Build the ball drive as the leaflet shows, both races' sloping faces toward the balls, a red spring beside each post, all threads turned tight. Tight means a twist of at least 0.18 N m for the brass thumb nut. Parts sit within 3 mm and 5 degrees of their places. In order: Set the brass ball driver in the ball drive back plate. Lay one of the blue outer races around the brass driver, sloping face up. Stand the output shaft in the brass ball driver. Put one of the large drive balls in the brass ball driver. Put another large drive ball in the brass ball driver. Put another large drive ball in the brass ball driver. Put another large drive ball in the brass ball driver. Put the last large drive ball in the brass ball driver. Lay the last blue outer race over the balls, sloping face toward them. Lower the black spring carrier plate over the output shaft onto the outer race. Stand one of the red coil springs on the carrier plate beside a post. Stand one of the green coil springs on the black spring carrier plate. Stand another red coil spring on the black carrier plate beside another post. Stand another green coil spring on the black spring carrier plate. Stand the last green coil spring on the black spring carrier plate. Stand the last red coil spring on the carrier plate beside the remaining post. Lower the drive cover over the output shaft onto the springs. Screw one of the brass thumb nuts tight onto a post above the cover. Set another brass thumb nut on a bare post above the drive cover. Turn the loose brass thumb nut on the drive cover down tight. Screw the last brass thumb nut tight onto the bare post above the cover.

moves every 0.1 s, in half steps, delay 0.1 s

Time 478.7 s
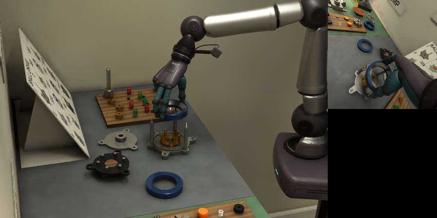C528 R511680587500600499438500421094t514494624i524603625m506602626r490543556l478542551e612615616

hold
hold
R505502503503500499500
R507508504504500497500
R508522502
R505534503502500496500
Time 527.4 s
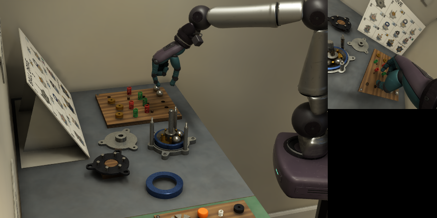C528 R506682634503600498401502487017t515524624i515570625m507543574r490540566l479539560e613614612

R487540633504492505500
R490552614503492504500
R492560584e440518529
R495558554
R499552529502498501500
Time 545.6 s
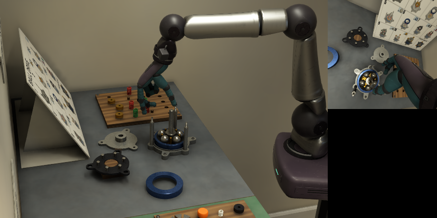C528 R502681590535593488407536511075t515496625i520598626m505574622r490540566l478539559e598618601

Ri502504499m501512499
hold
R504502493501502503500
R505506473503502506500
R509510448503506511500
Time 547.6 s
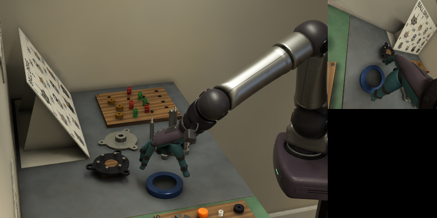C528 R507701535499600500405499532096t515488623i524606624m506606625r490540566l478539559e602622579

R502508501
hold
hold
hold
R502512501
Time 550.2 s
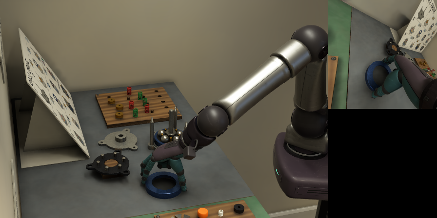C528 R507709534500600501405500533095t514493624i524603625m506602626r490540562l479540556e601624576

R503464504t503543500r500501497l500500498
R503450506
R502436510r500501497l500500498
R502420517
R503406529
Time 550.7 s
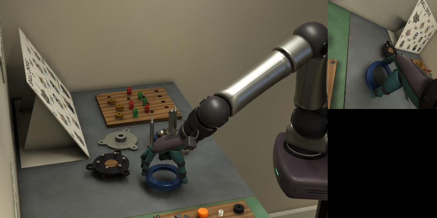C528 R507702535499600500405499532094t515493624i524603625m506602626r490541558l479540553e602622578

R506398548t501543500r500501499l500501499
R509396568
R510406589
R512420606r499501499l500501499
R512440619500498500500
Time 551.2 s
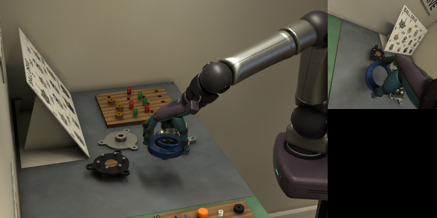C528 R508683547499600500405499533094t515493624i524603625m506602626r490542557l478541551e607618588

R513454626
R514466629
R514472629
R514482625
R512490615
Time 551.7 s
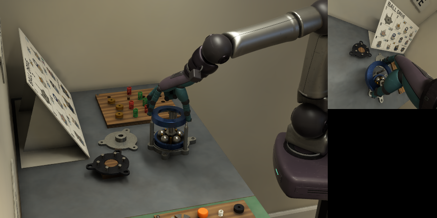C528 R510675574499600500405499532094t515493624i524603625m506602626r489542556l478542551e618614606

R512506590
R510520564
R506526539
R503526520
R503516508
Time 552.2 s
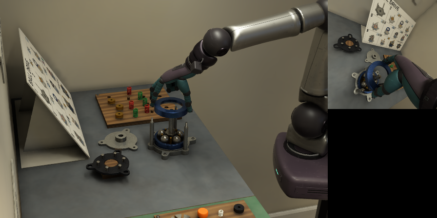C528 R511679586499600500405499532094t515493624i524603625m506602626r489542556l478542551e622614610

hold
R503500504
hold
Rt501542500i498475503r500501500
hold
R502496501
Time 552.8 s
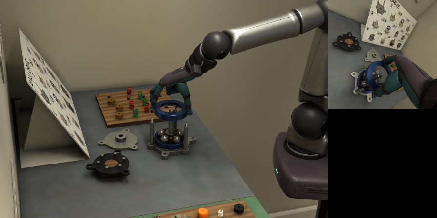C528 R511681587499600500405499532094t515493624i524602625m506602626r490543556l478542551e622614610

R502500501
R503506499503500499500
R504520500
R504532500
R502546501
R502554501
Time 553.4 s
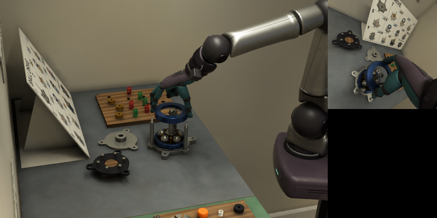C528 R511684587500600501405499532094t514493624i524602625m506602626r490543556l478542551e621614609

R502560501
R504560502
R504548502
R502534501
R502520501
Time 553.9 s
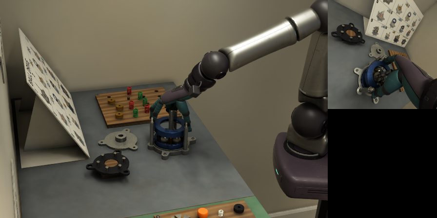C528 R511696587500600502405499532094t514493624i524602625m506602626r490543556l478542551e618614606

R501514503
R503508504
hold
R504498502t502542501
hold
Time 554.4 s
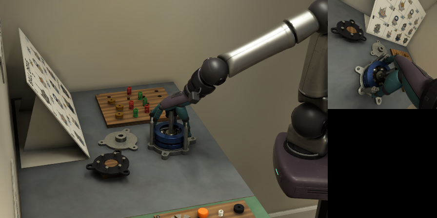C528 R511700587500600501405499532094t514493624i524602625m506602626r490543556l478542551e617614605

hold
R502498501t501521503i499488503m500490501
Rt500501500i500501500m500500501
Rt500498500i500502500m500502500
Rt500496499i500503499m500503500
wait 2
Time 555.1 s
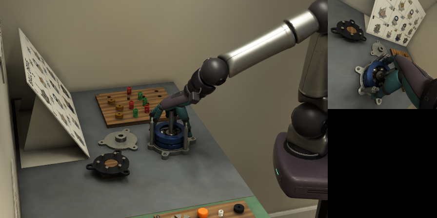C528 R511700587500600501405499532096t514489623i524606624m506604626r490543556l478542551e617614605

Rr500500501l500500501
Rr500498503l500498504
R502496501t501500500m500501499r500497504l500499503
R502488501r500499504l501499504
R502476501r500500503
R504466502r500500502l501498504
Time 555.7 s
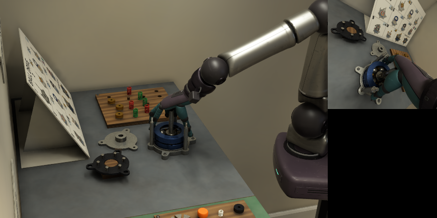C528 R511699587500600501405499532096t515487623i524606624m506606625r490541560l478541555e617614605

R501466503i500499500r500500502
R501476503r500500502l501499503
Rr500500502
Rr500500502l500500502
Rr500500502l500500501
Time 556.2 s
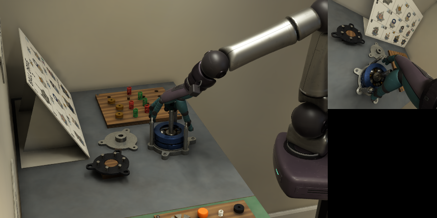C528 R511694587500600501405499532096t515488623i524605624m506606625r490541564l479539559e618614607

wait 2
Rt500504501i499515493m498512497r500498505l501499495
Rr500501508
Ri499515493m498511498r499501508
Rm499507499r498502509
Rm500505499r498503508
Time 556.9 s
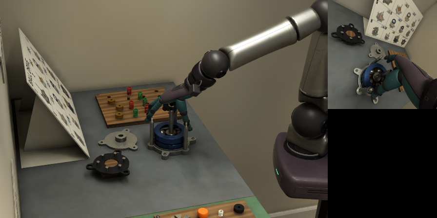C528 R511694587500600501405499532096t515491624i523621617m504618622r489541573l479538555e618614607

Rm500504499r499504508
Rr500505508
Rr500505508
Rr500506508
Rr500506508
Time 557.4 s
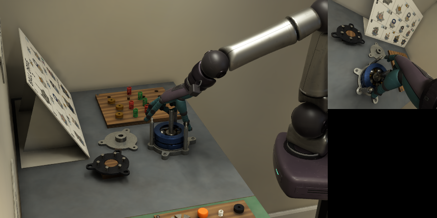C528 R511694587500600501405499532096t515492624i523623616m504623621r488547586l479538555e618614607

Rr500507508
Rr500508507
Rr500509507
Rr500509506
R502494501r500510506
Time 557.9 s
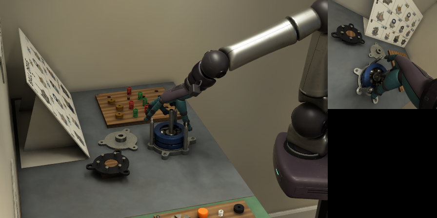C528 R511694587500600501405499532096t515492624i523623616m504623621r488559598l479538555e618614607

R502476501r500510505
R498452499500496500500r500511505
R490428493500488500500r500511504
R482416484499480497500r499512503
R469426473499468497500r499510503
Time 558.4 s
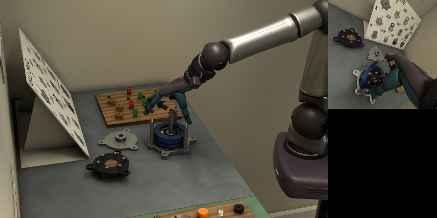C528 R510687586500600502404499528096t515492624i523623616m504623621r488575606l479538555e619614608

R460450463499460497500r499508503
R454478458501454498500r500505503
R451500456500450500500r500504503
R451512456500450500500r500504503
R450518458498450499500r500504502e447510463
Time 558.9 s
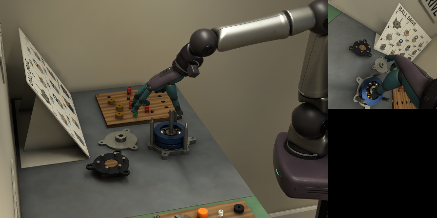C528 R502680578502600502400502500096t515492624i523623616m504623621r487586611l479538555e615614604

R450520458498450499500r500504502
R451522456498450499500r500505502
R451522456500450500500r500504502
R451522456498450499500r500504502
R451522456498450499500r500504502
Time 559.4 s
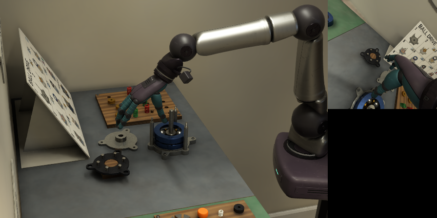C528 R491685568502600503407503463096t515492624i523623616m504623621r487593615l479538555e600618597

R451522456498450499500r500504502
R453522457498450499500r500505501
R453522457498450499500r500505501
R453522457498450499500r500505501
R453524457498450499500r500505501
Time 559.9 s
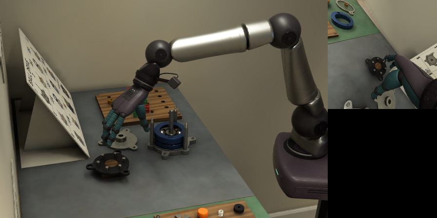C528 R482689560503600503423504436096t515492624i523623616m504623621r487600617l479538555e587623596

R459528463498458499500r500505501
R468534470500466500500r500505500
R480538483500478500500r500505500
R489538490500486500500r500505500
R495526497r499504500
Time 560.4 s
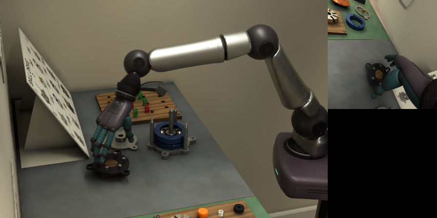C528 R474696553503600504442505419096t515491624i523623616m504623621r487608618l479538555e572631595

R500514500r499504500
Rr499505500
hold
Rr500505499
R502498501r500505499
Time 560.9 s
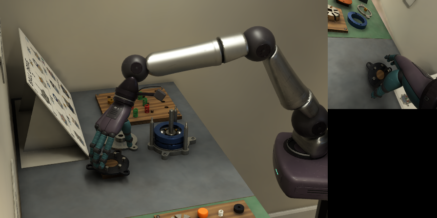C528 R474698553503600504444505418096t515492624i523623616m504623621r486616617l479538555e570632595

R502502501r500505498
R502516501r500504499
R502532501499500502500
R501540503
R501542503
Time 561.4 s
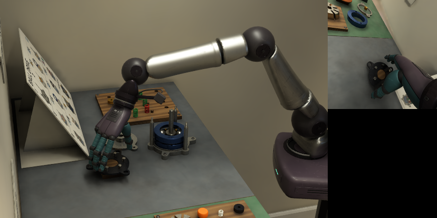C528 R474701553503600504444504418096t515491624i523623616m504623621r486622616l479538555e570633595

R501534503
R502528501
hold
hold
hold
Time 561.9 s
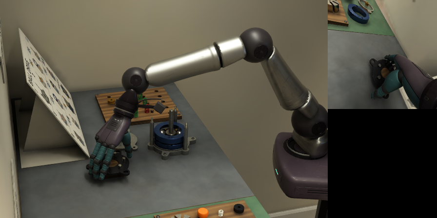C528 R474708553502600503444504418096t515491624i523623616m504623621r486622616l479538555e569633596

hold
Rt500508501i499493504m500490503r501492503
Rt498515502i499490506m500488504r501488505
Rt498528503i499490506m500489503
Rt499527501i499489505m500494501
R503500504t499527500i498488505m500496500
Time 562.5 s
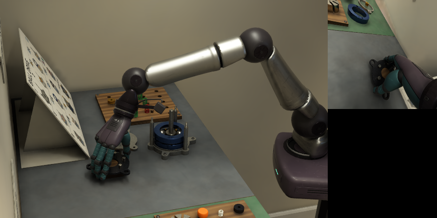C528 R474708552502600503444504418094t514505626i522615620m504613625r487612620l479538555e569633595

Rt498532499i498492504m500493501r501496501
Rt496532498m500490501r502493502
Rt495533498m500487502r503490503
Rt496534497m500485502r503487504
Rm500484502r504485504
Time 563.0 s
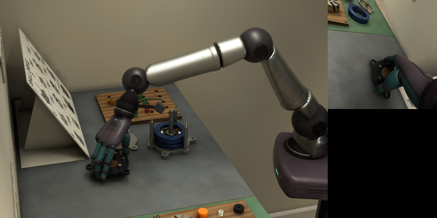C528 R474707552502600503444504418094t511506627i522616619m504613624r487612620l479538555e569633595

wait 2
R500496504
R502490505
R502482505
R502472505
R505460507
R508448511
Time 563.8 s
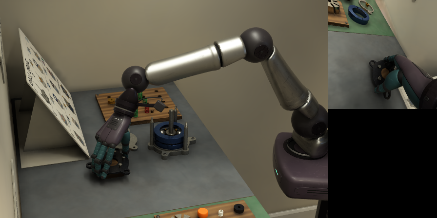C528 R474706552503600504444505417093t510506627i522615620m504612624r488612620l479538555e569633596

R515436515
R526428520
R544418537
R562412555e569454523
R578418570e584450528
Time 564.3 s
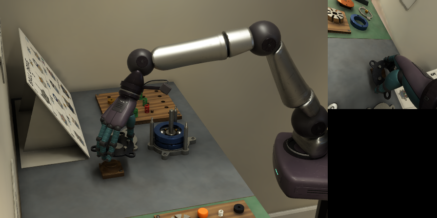C528 R478693557502600503444504418093t510505626i522615620m504612624r488612620l479538555e574629598

R590428579
R599440583
R601446587
R602450590
R601458587
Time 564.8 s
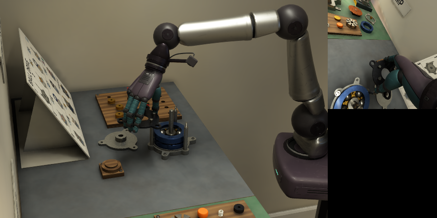C528 R498679574502600503443504418093t510505626i522615620m504612624r488612620l479538555e597618606

R596476584
R587498575
R565522557
R544536537
R524540519
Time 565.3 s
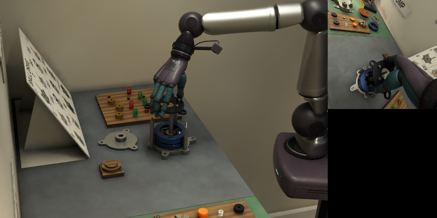C528 R513679587502600503444504418093t510505626i522615620m504612624r488612620l479538555e611615609

R512534511
R506522505
hold
hold
hold
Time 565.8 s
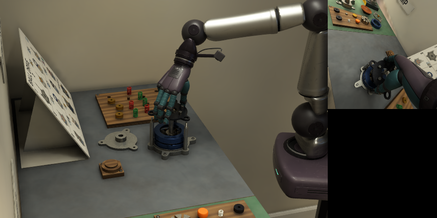C528 R515685589502600503444504418093t510505626i522615620m504612624r488612620l479538555e613614609

hold
R505500496498506499500
R506502492496512495500
R507508490
R506512497
R504516500
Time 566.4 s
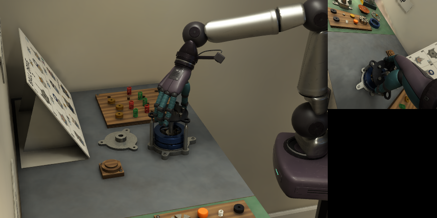C528 R516686588505600502440504420093t510505626i522615620m504612624r488612620l479538555e613614609

R504516502
hold
R502504501
hold
hold
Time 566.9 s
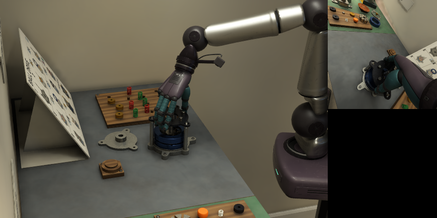C528 R516689588505600501439504421093t510505626i522615620m504612624r488612620l479538555e613614609

hold
R502498501
R502500501497502501500
R502504501
R504506502
R504510502
R504510502500500500500
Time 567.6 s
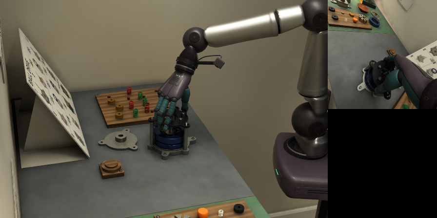C528 R516690587505600500439503421093t510505626i522615620m504612624r488612620l479538555e612615609

R502510501
R502510501
R502510501
R502510501
R502510501
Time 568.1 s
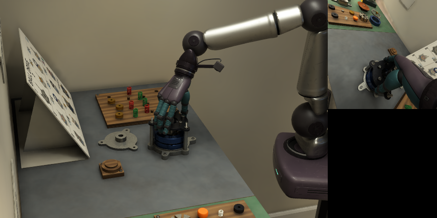C528 R516693587505600501439504421093t509505626i522615620m504612624r488612620l479538555e612615609

R502510501
R502510501
R502510501
R504508502
hold
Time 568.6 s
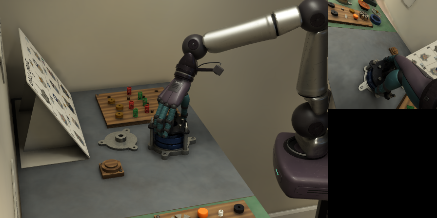C528 R516696587505600500439504421093t509505626i522615620m504612624r488612620l479538555e610615609

hold
hold
Rt504513501i501505497m500510498r499508497
R502496501t516485497i501509495m500514496r498515493
Rt523487496m500516494r498515493
R501500498t524489496m500512495r499510494
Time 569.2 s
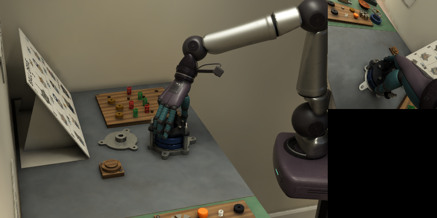C528 R516696588505600500439503421096t512505627i523617619m504619623r487618618l479538555e611615609

R502502501t501492498i500501500m500501500r500499500
Rt488498500i500497501m500495503r500495503
Rt484500501i500497502m500493504r500494503
Rt490503501
Rt495502501m500498501
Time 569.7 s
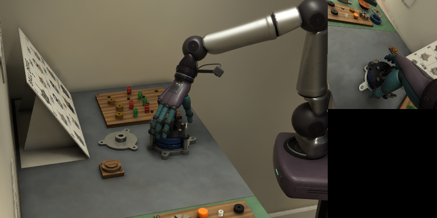C528 R516696587505600500439503421096t520491624i523620617m504624621r486622615l479538555e610615609

hold
hold
hold
R502490501
R502480501
R502466501
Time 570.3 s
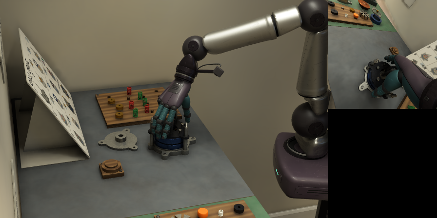C528 R516696587505600500439503421096t515493625i523620618m504622622r486621616l479538555e611615609

R502456501
R502448501
R502448501
R502460501
hold
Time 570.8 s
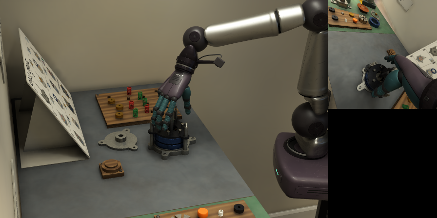C528 R516688587505600500439503421096t515494625i523620618m504622622r486621616l479538555e613614610

hold
hold
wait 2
Rm500499501
Rt500499499i497496502m500479504r500491504
Rt500497499i495491504m500443493r501456504l500500501
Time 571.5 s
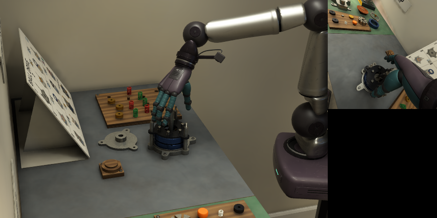C528 R516685587505600500439503421096t515494625i523620618m504622622r486621616l479538555e613614610

Rt500495499i493487506m501429468r503426481l500500502
Rt500495499m502445451r504432453l500501504
Rm502474458r503462447
Rm501485469l499501503
R504498505m501498491r500501491
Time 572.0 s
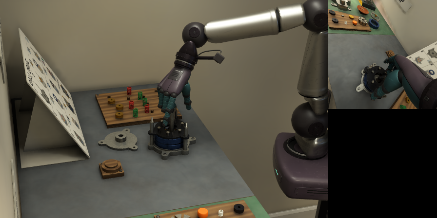C528 R515686587505600501439504421073t515488623i516607623m505546583r490540579l479539558e613614609

Ri500499500r500500498l500500501
Rr500500498
Rr500500498
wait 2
R502476501t500509501i499484502
R501452503t500511501i499481502
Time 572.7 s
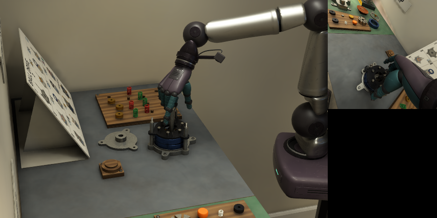C528 R516685587505600500439503421072t515488623i516605623m506544574r490540567l479539560e613614610

R495424513500498500500t500513501
R489414530500496500500t500512500i500488500
R472436562499494502500t500512500i500488500
R454472591499492502500t500512500i500488500
R444510611499490502500t500512500i500488500
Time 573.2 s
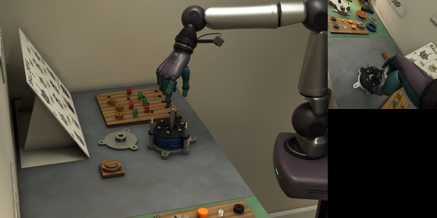C528 R514673591505600500440503420042t515506624i515582625m506544574r490540567l479539560e613614610

R441536618498488504500t500511500i500495500
R440550622500488504500t500510500i500494500
R440556622500488504500t500509500
R440560620500488504500t500500499i501494499r500500499e399536533
R443564613500488504500t500503500i500498500
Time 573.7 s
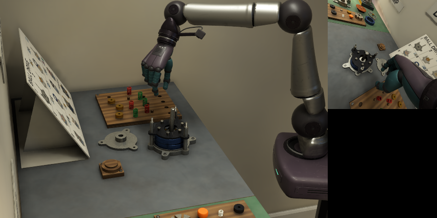C528 R500680616502600500447501415019t515523625i515569626m506544574r490540567l479539560e592620615

R457566590500490504500i500496499
R470566566t500508499i500494499m500500497r500500497l500500498
R485558537499496502500t500501500i500499500m500500501r500499500l500501500
R492548519t500501500i500503501m500500501r500500501l500500501
R498532508l500500501
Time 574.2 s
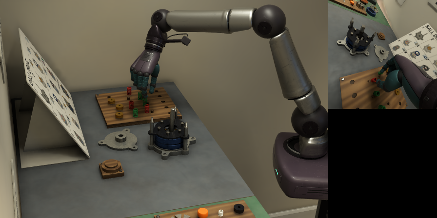C528 R493692631500600500452500413012t515527624i515564625m507544572r490540565l479539558e581625620

hold
hold
hold
hold
R500510500
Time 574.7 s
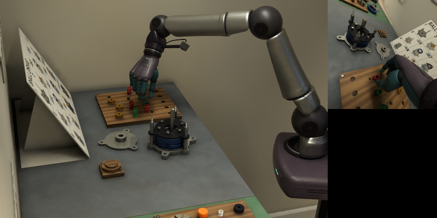C528 R492696632500600500452500412015t515526624i515568626m507544574r490540566l478539560e579626621

R500522500
R500530500
R500530500502500501500
R500524500
R501518498
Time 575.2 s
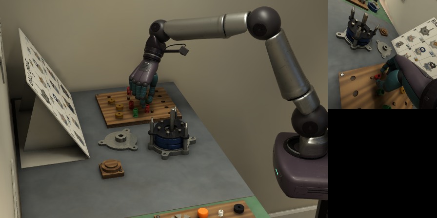C528 R492701632500600500452500412015t515526624i515568626m507544574r490540566l478539560e578626621

R501512498
hold
R502502501
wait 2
Rt500505500i500494500
hold
